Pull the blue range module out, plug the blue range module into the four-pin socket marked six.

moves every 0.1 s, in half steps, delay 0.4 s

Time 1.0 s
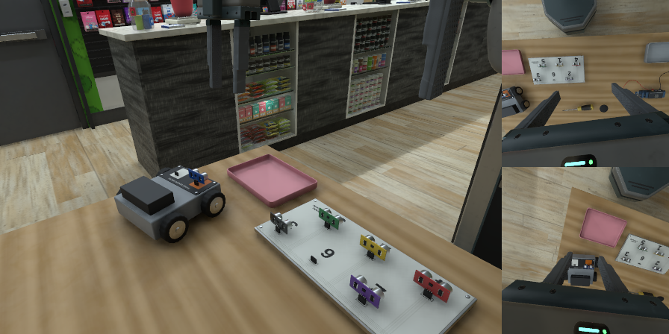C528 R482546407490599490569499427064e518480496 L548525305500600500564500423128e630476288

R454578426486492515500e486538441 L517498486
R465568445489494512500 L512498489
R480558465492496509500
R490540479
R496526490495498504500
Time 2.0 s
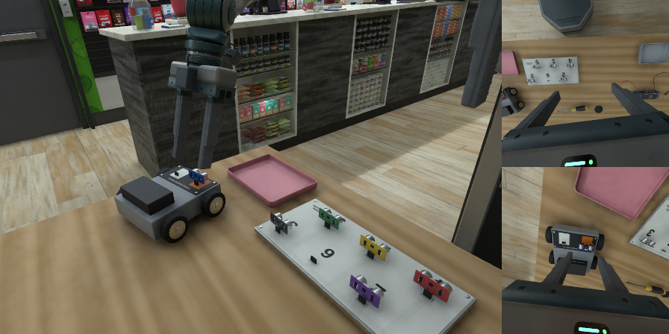C528 R466571382478594475575500434064e512491477 L553525299500600500564500423128e635476284

hold
R504496502 L506498500
R506494500
hold
L506496500
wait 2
R505518503
R507536505500502500500
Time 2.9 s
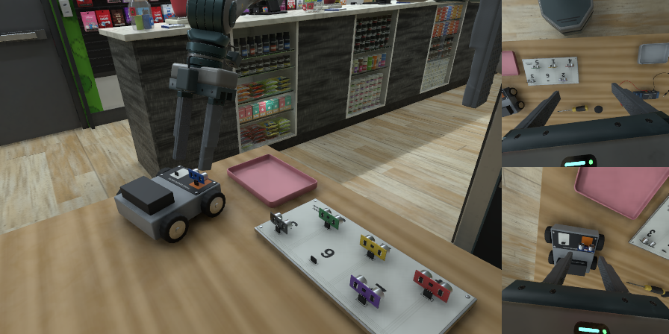C528 R466571382478594474575500434064e512492477 L553525299500600500564500423128e635476284

R507548508
R504546505
R504538502
R503526500
hold
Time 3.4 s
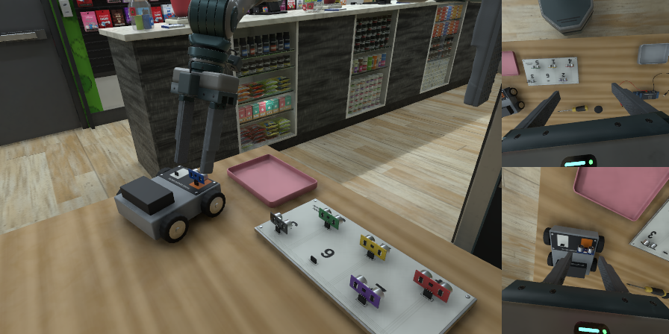C528 R467574382478594474575500434064e512493477 L554524299500600500564500423128e636476284

R503506500
hold
R503498500501500502460
R503496500501500502460
R503496500501500502460
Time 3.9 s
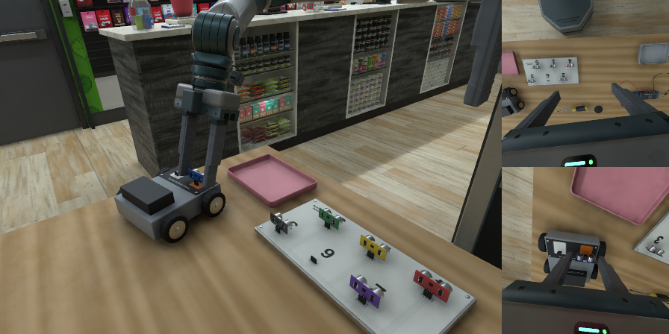C528 R467581382478594474574499433064e512496477 L554524299500600500564500423128e636476284

R504496499500500500490
R504496499500500500490
R504496499500500500490
hold
hold
